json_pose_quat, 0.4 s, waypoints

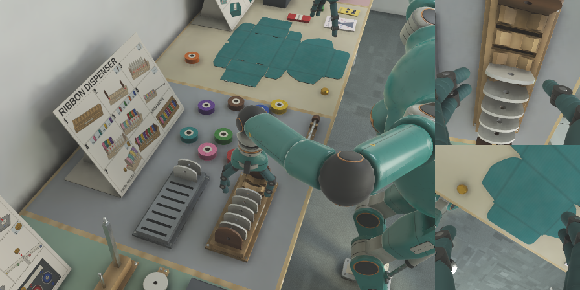R 380 -401 983, 0 0 -100, 57 -82 -1, 126, tips 0 -75 146, 12 74 147, -12 74 147. L 459 311 857, 2 -1 -100, -100 -9 -2, 91, tips 0 54 145, 12 -54 147, -12 -54 147. Base. Camera 284 1079 1750, 23 -69 -68, -95 -31 -1
{"right": {"position": [0.380, -0.401, 0.983], "rotation": [0.002, -0.954, -0.300, 0.001], "gripper": 0.126, "thumb": [0.000, -0.075, 0.146], "index": [0.012, 0.074, 0.147], "middle": [-0.012, 0.074, 0.147]}, "left": {"position": [0.459, 0.311, 0.857], "rotation": [0.001, -0.738, 0.675, -0.011], "gripper": 0.091, "thumb": [0.000, 0.054, 0.145], "index": [0.012, -0.054, 0.147], "middle": [-0.012, -0.054, 0.147]}, "base": [0.000, 0.000, 0.000]}

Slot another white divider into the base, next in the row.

{"right": {"position": [0.379, -0.401, 0.983]}, "left": {"position": [0.533, 0.300, 0.890], "rotation": [0.001, -0.738, 0.675, -0.010], "thumb": [0.000, 0.054, 0.146], "index": [0.012, -0.055, 0.147], "middle": [-0.012, -0.055, 0.147]}}
